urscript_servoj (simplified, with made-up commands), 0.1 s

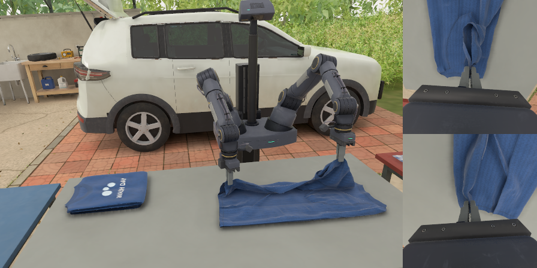R joints 6 49 2 75 -26 57 -92, 574 -253 86, 0 0 -100, 98 22 0, 4. L joints -6 46 -6 68 -18 64 -81, 608 212 169, 8 0 -100, -100 0 -8, 4. Torso joints 529. Base. Camera 1630 -439 747, -92 7 -38, 9 99 -5
right: servoj([0.0977, 0.8546, 0.0420, 1.3150, -0.4610, 0.9968, -1.6070])
right: rq_move(247)
left: servoj([-0.1132, 0.8025, -0.1055, 1.1823, -0.3120, 1.1126, -1.4061])
left: rq_move(246)
set_torso([0.529])
set_base([0.000, 0.000, 0.0000])

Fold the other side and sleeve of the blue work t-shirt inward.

right: servoj([0.1020, 0.8015, 0.0362, 1.3896, -0.4615, 0.9736, -1.5873])
right: rq_move(255)
left: servoj([-0.1312, 0.7190, -0.1097, 1.3013, -0.3197, 1.0921, -1.3854])
left: rq_move(253)
set_base([0.000, 0.000, -0.0001])
